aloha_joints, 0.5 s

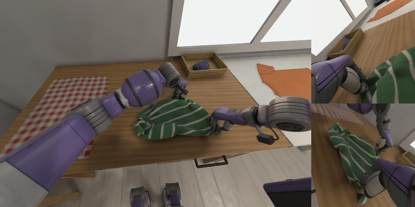R joints 23 108 -34 137 57 -20 31, 321 -280 832, -13 1 -99, 84 53 -11, 0, tips 17 38 124, 21 49 125, 7 49 125, -13 47 121. L joints 86 0 -69 75 39 -63 20, 536 -175 816, 1 0 -100, -67 74 -1, 0, tips 14 -35 126, 21 -49 125, 4 -49 126, -13 -47 121. Torso joints 390. Base. Head -6 54. Camera 171 -7 1259, 59 -6 -81, -10 -99 0
[1.494, 0.001, -1.206, 1.315, 0.685, -1.101, 0.357, 0.00, 0.014, -0.035, 0.126, 0.021, -0.049, 0.125, 0.004, -0.049, 0.126, -0.013, -0.047, 0.121, 0.403, 1.880, -0.591, 2.388, 0.987, -0.344, 0.544, 0.00, 0.017, 0.038, 0.124, 0.021, 0.049, 0.125, 0.007, 0.049, 0.125, -0.013, 0.047, 0.121, 0.390, 0.000, 0.000, 0.000, -0.105, 0.942]

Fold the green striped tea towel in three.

[1.489, 0.002, -1.209, 1.309, 0.682, -1.093, 0.355, 0.00, 0.020, -0.075, 0.105, 0.019, -0.027, 0.113, 0.005, -0.038, 0.119, -0.013, -0.048, 0.121, 0.400, 1.881, -0.588, 2.386, 0.991, -0.343, 0.541, 0.00, 0.020, 0.073, 0.106, 0.019, 0.028, 0.114, 0.005, 0.039, 0.119, -0.013, 0.047, 0.121, 0.389, 0.000, 0.000, 0.000, -0.106, 0.942]
